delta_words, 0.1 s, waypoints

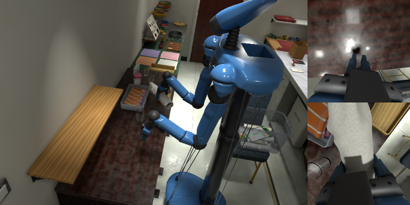R 148 1091 1661, -9 98 15, 84 0 54, 78. L 17 1107 1163, -22 96 15, 40 -5 91, 17. Base. Camera 1247, 4 57 82, 100 -7 0

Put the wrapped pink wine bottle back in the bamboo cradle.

R right 1 up 4 near 1 tipaway 0 close 10 L right 1 up 1 near 1 tipaway 0 B499490485
